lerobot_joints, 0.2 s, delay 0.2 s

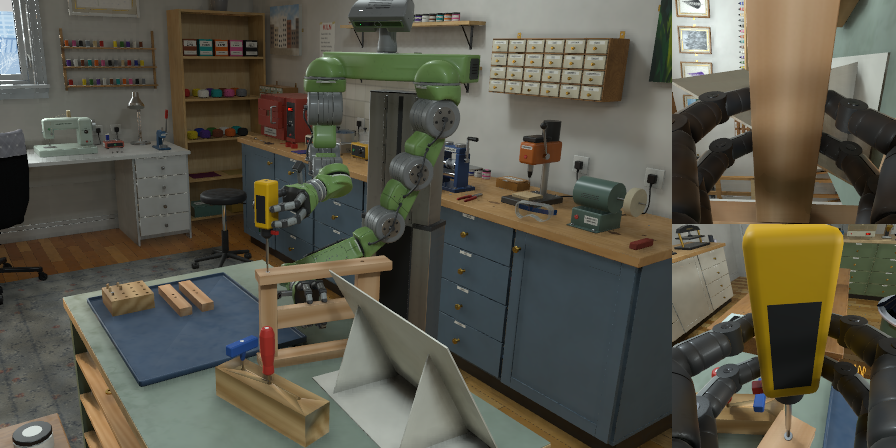R joints -40 -1 75 30 101 57 -43, 689 97 380, 99 -5 -16, -5 -100 0, 34, tips 18 -23 144, 18 28 146, -18 28 146, -18 -22 143. L joints -34 23 -8 56 55 105 -104, 583 160 123, 61 79 1, 1 0 -100, 42, tips 18 31 144, 18 -27 144, -18 -27 144, -18 31 144. Torso joints 794. Base. Camera 1688 1002 747, -78 -56 -28, -58 81 2
{"right_j1.pos": -40.3, "right_j2.pos": -0.9, "right_j3.pos": 74.8, "right_j4.pos": 30.4, "right_j5.pos": 100.9, "right_j6.pos": 56.6, "right_j7.pos": -43.3, "right_grip.pos": 27, "right_thumb_x.pos": 18.4, "right_thumb_y.pos": -22.7, "right_thumb_z.pos": 144.1, "right_index_x.pos": 18.4, "right_index_y.pos": 27.6, "right_index_z.pos": 145.9, "right_middle_x.pos": -18.4, "right_middle_y.pos": 27.9, "right_middle_z.pos": 146.1, "right_ring_x.pos": -18.4, "right_ring_y.pos": -22.3, "right_ring_z.pos": 143.2, "left_j1.pos": -34.1, "left_j2.pos": 23.2, "left_j3.pos": -8.2, "left_j4.pos": 56.4, "left_j5.pos": 55.3, "left_j6.pos": 105.0, "left_j7.pos": -104.1, "left_grip.pos": 34, "left_thumb_x.pos": 18.0, "left_thumb_y.pos": 31.5, "left_thumb_z.pos": 144.1, "left_index_x.pos": 18.4, "left_index_y.pos": -26.8, "left_index_z.pos": 143.9, "left_middle_x.pos": -18.4, "left_middle_y.pos": -27.0, "left_middle_z.pos": 143.7, "left_ring_x.pos": -18.4, "left_ring_y.pos": 31.4, "left_ring_z.pos": 144.5, "t1.pos": 794.1, "forward.pos": 0.0, "left.pos": 0.0, "turn_left.pos": 0.0}

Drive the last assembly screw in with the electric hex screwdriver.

{"right_j1.pos": -41.1, "right_j2.pos": 1.4, "right_j3.pos": 77.0, "right_j4.pos": 28.0, "right_j5.pos": 100.1, "right_j6.pos": 61.8, "right_j7.pos": -46.5, "right_grip.pos": 16, "right_thumb_x.pos": 18.4, "right_thumb_y.pos": 19.0, "right_thumb_z.pos": 122.3, "right_index_x.pos": 18.4, "right_index_y.pos": -33.4, "right_index_z.pos": 89.9, "right_middle_x.pos": -18.4, "right_middle_y.pos": -34.0, "right_middle_z.pos": 90.1, "right_ring_x.pos": -17.4, "right_ring_y.pos": 32.5, "right_ring_z.pos": 103.4, "left_j1.pos": -34.2, "left_j2.pos": 23.0, "left_j3.pos": -8.4, "left_j4.pos": 56.5, "left_j5.pos": 55.1, "left_j6.pos": 105.3, "left_j7.pos": -103.8, "left_grip.pos": 22, "left_thumb_x.pos": 18.3, "left_thumb_y.pos": -17.5, "left_thumb_z.pos": 117.1, "left_index_x.pos": 21.4, "left_index_y.pos": 31.1, "left_index_z.pos": 99.9, "left_middle_x.pos": -15.4, "left_middle_y.pos": 31.0, "left_middle_z.pos": 99.6, "left_ring_x.pos": -14.4, "left_ring_y.pos": -32.2, "left_ring_z.pos": 103.4, "t1.pos": 793.9, "forward.pos": 0.0, "left.pos": 0.0, "turn_left.pos": 0.0}
